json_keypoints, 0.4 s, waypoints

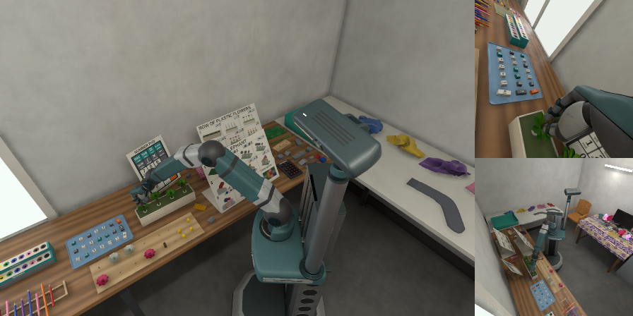R 698 -170 123, 0 0 -100, 96 -28 0, 3, tips 15 36 124, 24 54 126, 6 55 126. Base. Camera 151 690 1192, 6 -75 -66, -100 -6 -3
{"arm": {"points": [697.7, -170.0, 243.0, 686.6, -167.0, 123.0, 708.8, -173.4, 123.0], "thumb": [15.2, 36.3, 124.4], "index": [24.1, 53.9, 125.6], "middle": [6.3, 54.9, 125.5]}, "base": [0.0, 0.0, 0.000]}

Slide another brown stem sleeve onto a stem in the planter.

{"arm": {"points": [696.7, -168.1, 283.0, 672.6, -161.7, 163.0, 720.4, -175.7, 163.1], "thumb": [15.1, 23.5, 124.4], "index": [24.1, 70.4, 125.6], "middle": [6.3, 69.6, 125.5]}, "base": [-0.1, 0.0, 0.000]}
